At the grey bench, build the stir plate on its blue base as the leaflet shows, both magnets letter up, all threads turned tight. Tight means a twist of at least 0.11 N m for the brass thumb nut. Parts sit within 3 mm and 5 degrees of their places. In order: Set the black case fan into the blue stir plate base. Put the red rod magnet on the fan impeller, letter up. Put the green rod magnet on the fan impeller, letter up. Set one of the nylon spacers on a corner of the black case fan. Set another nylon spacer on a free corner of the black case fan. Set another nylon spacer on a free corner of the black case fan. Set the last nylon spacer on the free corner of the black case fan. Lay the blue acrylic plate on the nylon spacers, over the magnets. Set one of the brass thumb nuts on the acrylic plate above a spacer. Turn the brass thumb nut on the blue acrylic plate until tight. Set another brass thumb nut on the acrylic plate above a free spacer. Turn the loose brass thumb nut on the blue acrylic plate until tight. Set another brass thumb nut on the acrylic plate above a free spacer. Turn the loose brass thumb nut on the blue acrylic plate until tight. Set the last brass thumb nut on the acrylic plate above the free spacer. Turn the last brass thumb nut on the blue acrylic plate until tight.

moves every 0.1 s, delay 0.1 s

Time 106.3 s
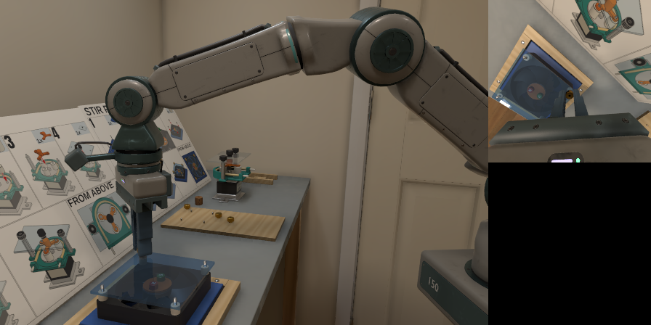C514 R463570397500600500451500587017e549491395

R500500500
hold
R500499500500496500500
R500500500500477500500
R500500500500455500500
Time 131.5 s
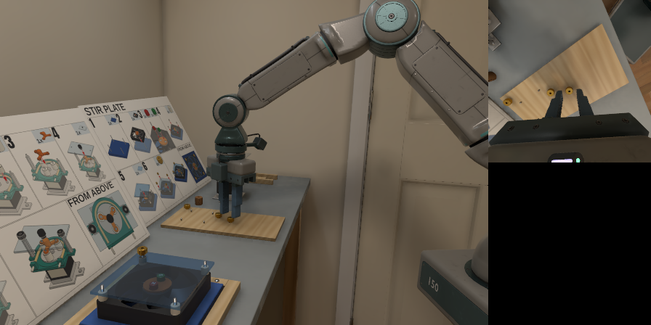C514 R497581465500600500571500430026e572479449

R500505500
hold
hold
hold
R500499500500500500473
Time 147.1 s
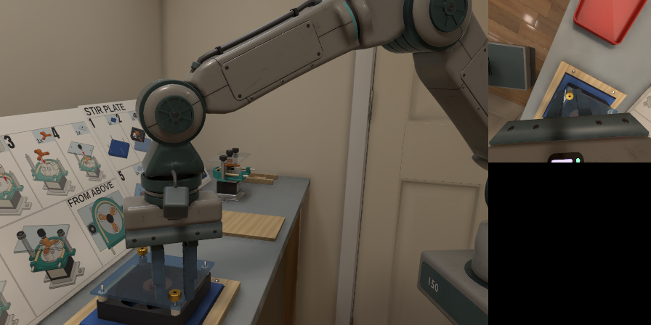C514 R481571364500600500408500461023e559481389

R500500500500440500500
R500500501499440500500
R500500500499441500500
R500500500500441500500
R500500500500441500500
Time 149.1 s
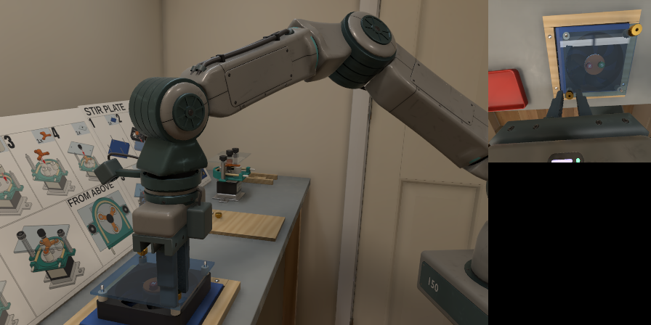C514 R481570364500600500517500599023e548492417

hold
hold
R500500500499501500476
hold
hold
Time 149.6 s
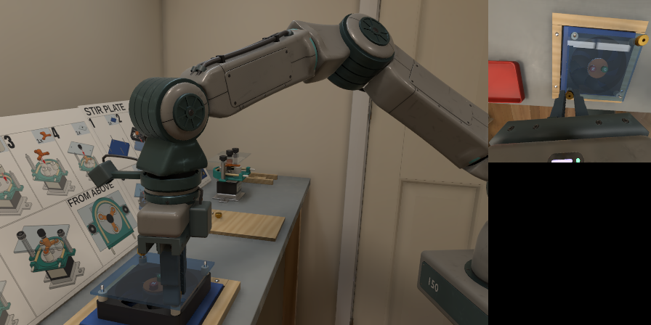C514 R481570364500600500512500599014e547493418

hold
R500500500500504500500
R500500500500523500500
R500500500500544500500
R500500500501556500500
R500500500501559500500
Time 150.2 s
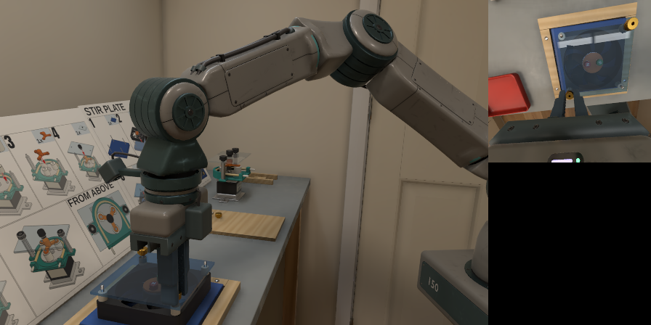C514 R481570364500600500541500591014e548491416

R500500500501560500500e506492489
R500500500500560500500
R500500500500559500500
R500500500500559500500
R500500500500559500500
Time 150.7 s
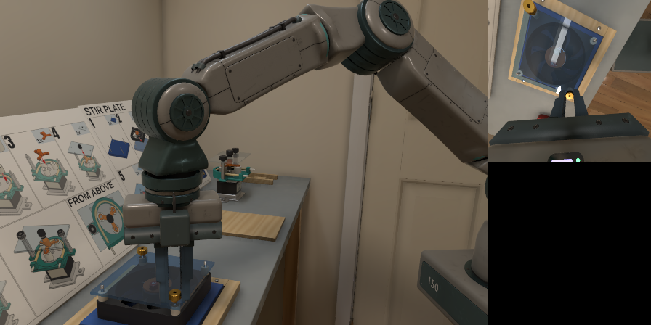C514 R481570364500600500599500510014e552486410

R500500500501559499500
R500501500501559499500
R500501500500560500500
R500501500500560500500
R500501500500559500500
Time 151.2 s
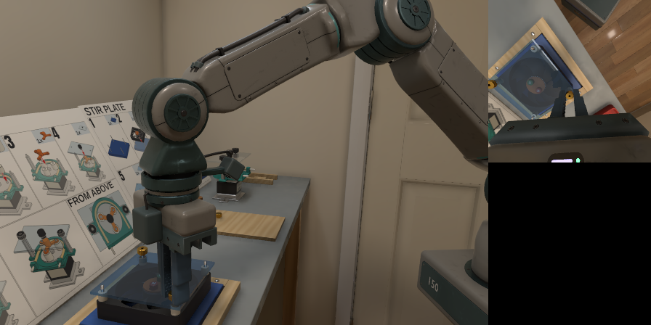C514 R481570364500600500559500419014e555483402

R500501500501559500500
R500501500501559500500e504498488
R500501500500559500500
R500501500500560500500
R500501500500560500500
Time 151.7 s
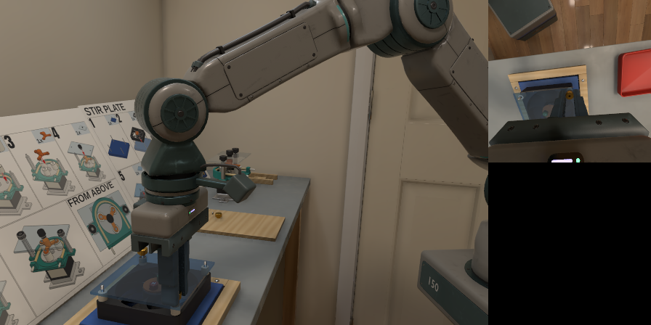C514 R481570364500600500460500408014e557481395

R500501500500559500500
R500501500500559500500
R500501500501559500500
R500501500501559499500
R500501500500559500500
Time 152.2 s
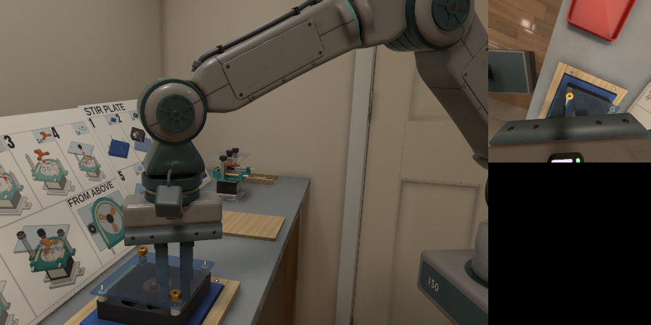C514 R481570364500600500401500489014e560481387

R500501500500560500500
R500501500500556500500
R500501500500536500500
R500501500500515500510
hold
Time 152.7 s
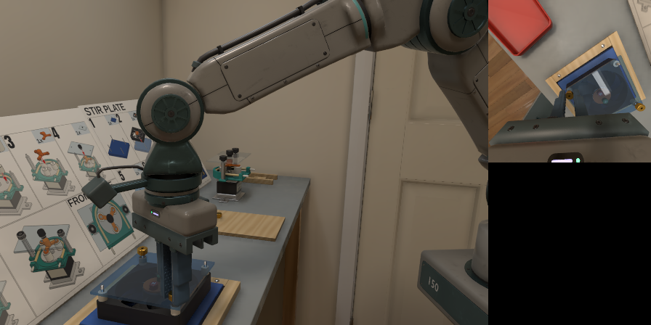C514 R481570364500600500432500573014e562482381

hold
hold
R500500501500496500500
R500500501500476500500
R500500500500455500500e496499514
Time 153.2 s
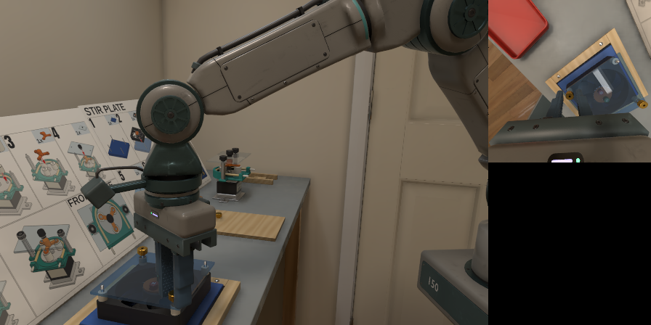C514 R481571364500600500432500574024e562482380

R500499500500443500500
R500499501500441500500
R500499500500441500500
R500500500500441500500
R500500500500441500500
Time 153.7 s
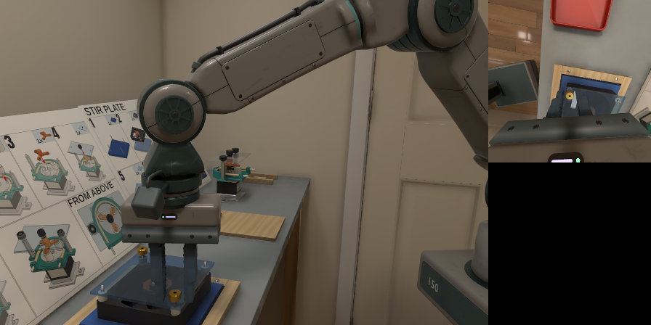C514 R481571364500600500400500491024e560481387

R500500500499440500500
R500500500499440500500
R500500500500441500500
R501500500500441500500
R501500500500441500500e493503517
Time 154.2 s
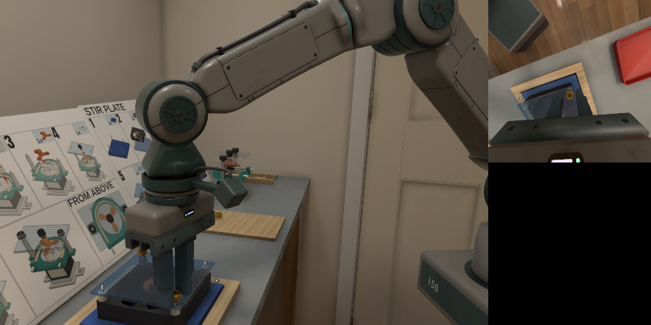C514 R481571364499600500458500409024e558481394

R500500501500441500500
R500500500500441500500
R500500499500441500500
R500499500500440500500
R500500501500440500500
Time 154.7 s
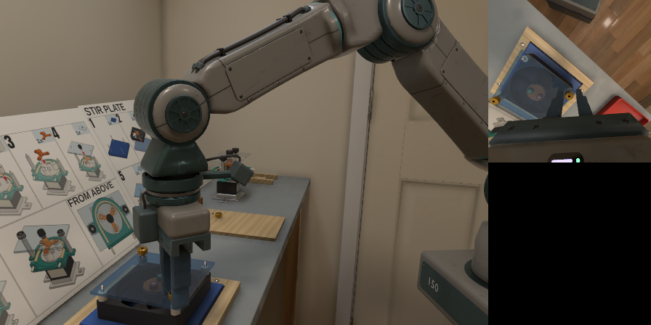C514 R481571364499600500557500418024e555483402

R500500500500441500500
R500500500500441500500
R500499500500441500500
R501500500500441500500e492509516
R500500500500441500500
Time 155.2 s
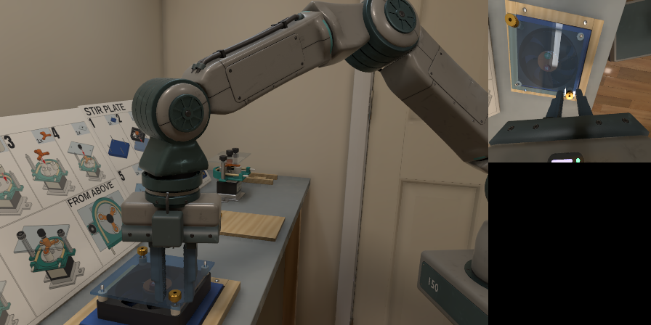C514 R481571364500600500600500509024e552486409

R500500501500441500500
R500500500500441500500
R501500499500440500500
R500500500500444500500
R500500500499464500500
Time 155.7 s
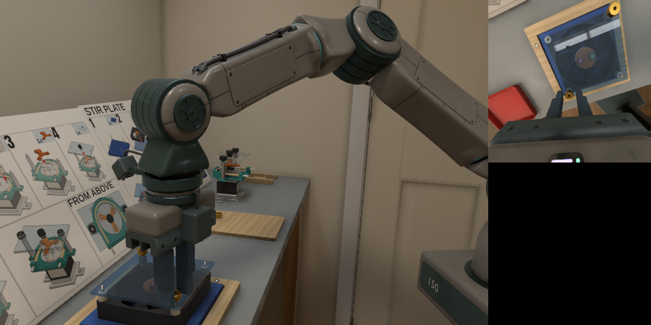C514 R481571364500600500542500591024e549491416

R500500500
R500500500500498500500
hold
R500500500500500500475
hold
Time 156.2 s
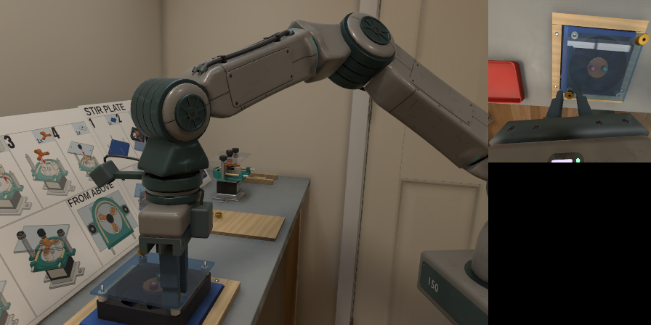C514 R481571364500600500512500599024e548492418

hold
hold
R500500500500504500500
R500500500500523500500
R500500500500545500500
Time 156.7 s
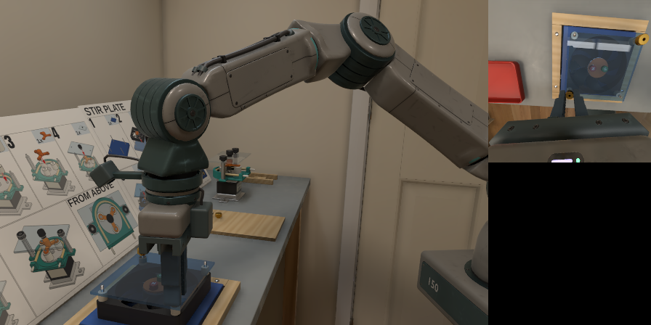C514 R481571364500600500513500599014e548492418

R500500500500557500500e505492490
R500500500500559499500
R500500501500559499500
R500500501501559500500
R500500501501559500500
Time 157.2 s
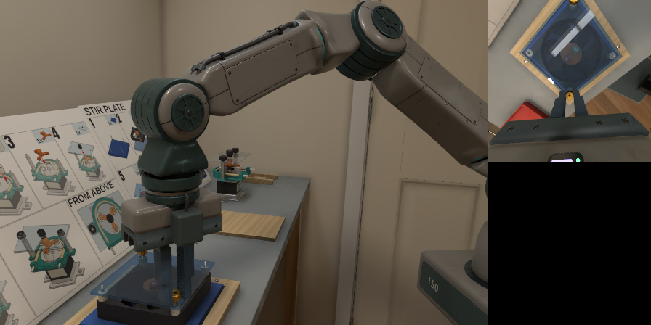C514 R481571364500600499587500550014e550488413

R500500501501559500500
R501500501501560499500
R501500501501560499500
R501501500500559500500
R500501500500559500500
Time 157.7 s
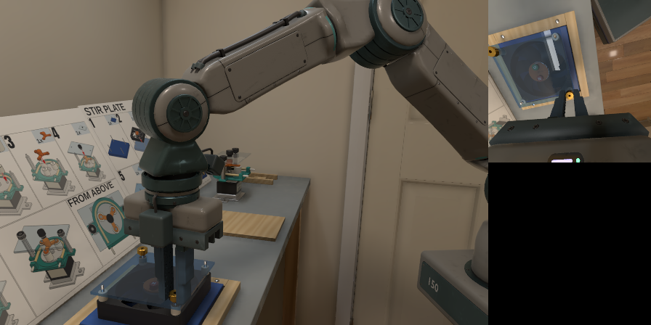C514 R481571364500600500586500450014e554484405

R500501500500559500500e504497488
R500501500501559499500
R501501500500559499500
R501501500500560500500
R501501500501560500500
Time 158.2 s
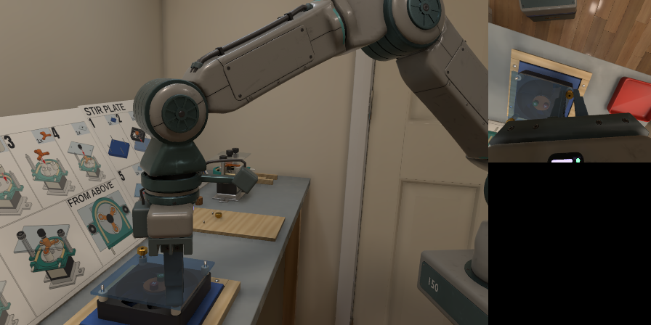C514 R481571364500600500500500400014e556482398

R500501500501559500500
R500501500500559500500
R500501500500559500500
R500501500500559500500
R500501500500559500500e503500488
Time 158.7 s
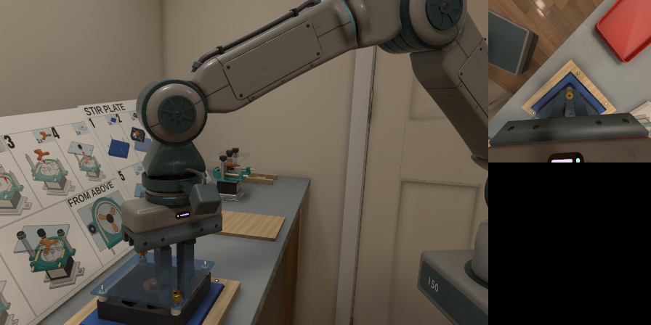C514 R481571364500600500414500450014e559481390

R500501500501560500500
R500501500501560500500
R500501500500559500500
R500501500500555500500
R500501500500536500500
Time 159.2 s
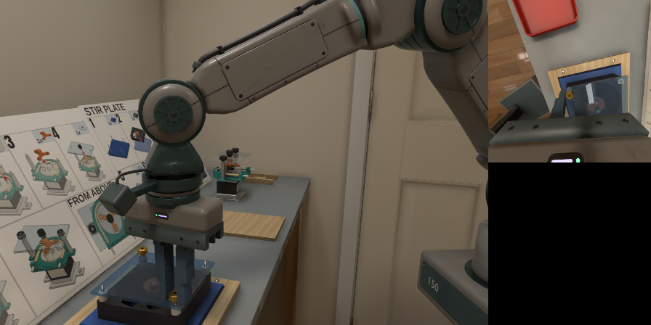C514 R481571364500600500413500550014e561481383

R500501500500515500510
hold
hold
hold
R500500500500496500500
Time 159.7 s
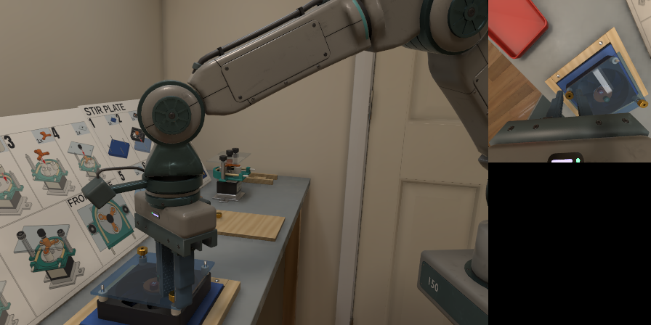C514 R481571364500600500434500575024e562482381

R500500500500477500500
R500500500500455500500
R500499501500443500500
R500499500500441500500
R500499500500441500500
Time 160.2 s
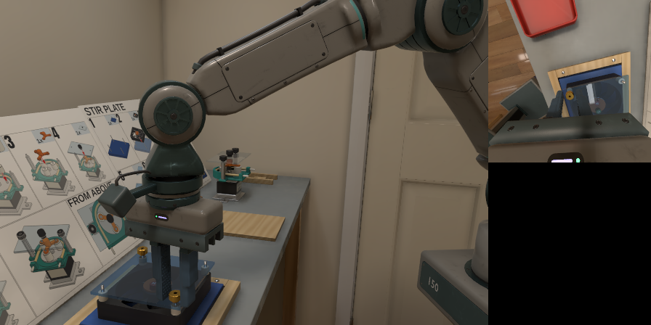C514 R481571364500600500405500532024e561481384

R500500500500441500500e493500518
R500500501500440500500
R500500501499440500500
R500500500500441499500
R500500500500441500500
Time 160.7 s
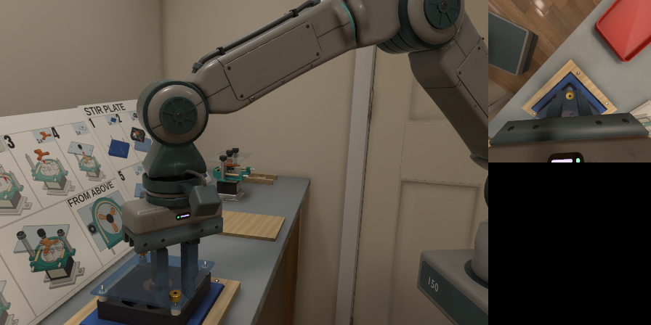C514 R481571364499600500425500434024e559481392

R500500500500441500500
R500499500499441500500
R500500500500441500500
R500500500500441500500
R500500500500441500500
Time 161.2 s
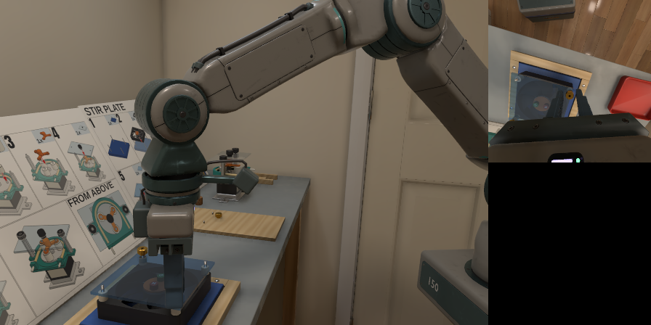C514 R481571364500600500519500402024e556482399

R500500500500440500500
R500500500500440500500
R500500500500441500500e492508516
R500500500500441500500
R500500501500441500500
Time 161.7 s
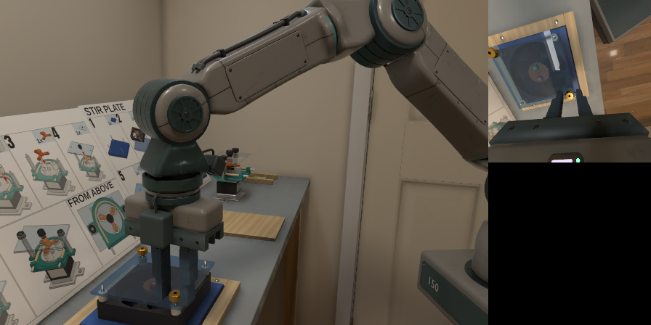C514 R481571364500600500595500468024e553485406

R500499500500441500500
R500500500500441500500
R500500500500441500500
R500500500500441500500
R500499500499440500500
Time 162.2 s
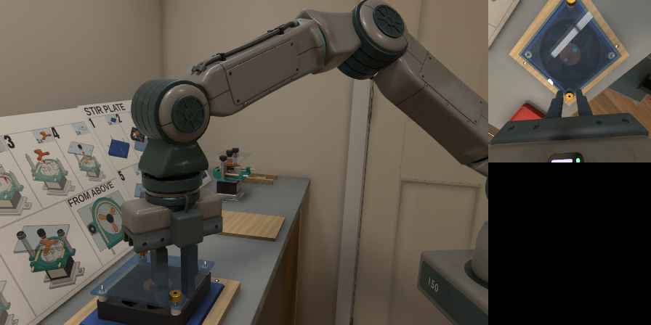C514 R481571364500600500576500565024e550489413

R500500500500444500500e492512514
R500500500500464500500
hold
R500500500500498500500
hold
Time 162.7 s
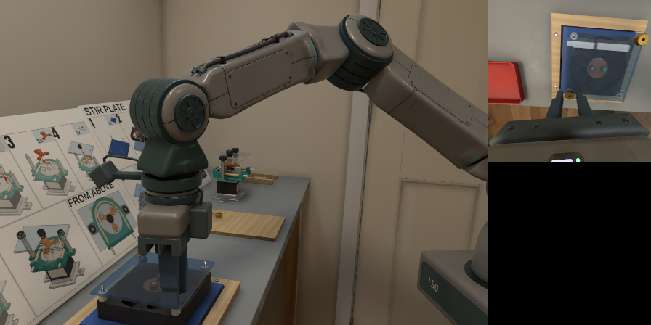C514 R481571364500600500512500599024e547493418

R500500500500500500475
hold
hold
hold
R500500500500504500500
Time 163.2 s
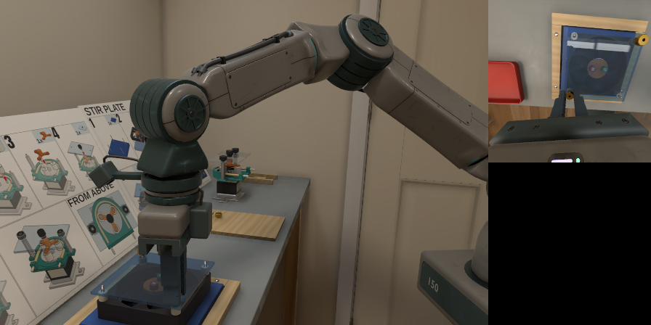C514 R481571364500600500512500599014e547493418

R500500500500523500500
R500500500500545500500
R500500500500557500500
R500500500500559500500
R500500500500559500500
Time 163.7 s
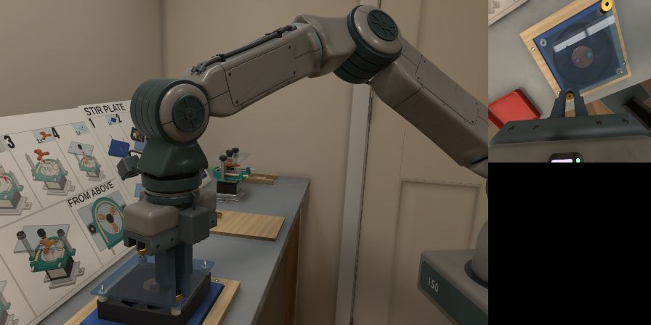C514 R481571364500600500567500574014e549490415

R500500500500559500500
R500500500500559500500
R500500500501559500500e505494488
R500500500501559500500
R500500500500559500500
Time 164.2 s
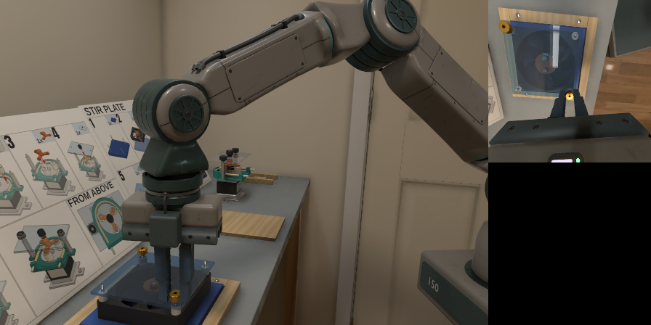C514 R481571364500600500598500479014e552485408

R499500500500560500500
R499501500500560500500
R499501500500559500500
R500501500500559500500
R500501500500559500500
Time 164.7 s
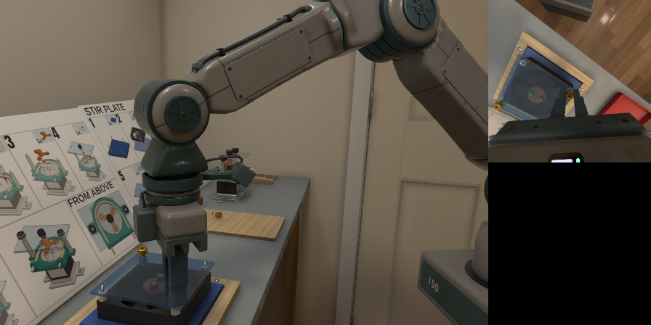C514 R481571364500600500531500405014e555483401

R500501500501560500500
R500501500501560499500
R500501501500559500500
R500501501500559500500e504499489
R500501501501559500500
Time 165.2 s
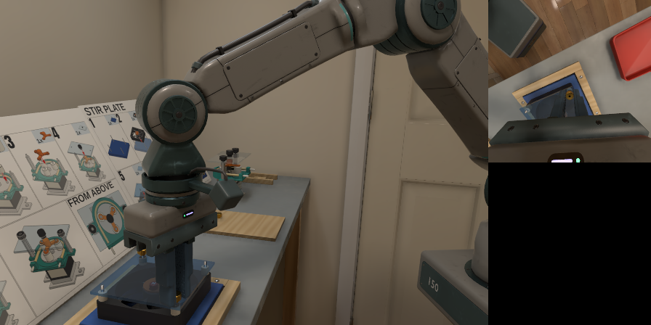C514 R481571364500600500433500425014e558481393

R500501501501559500500
R500501501501559500500
R500501501500560500500
R500501501500560499500
R500501501500559499500
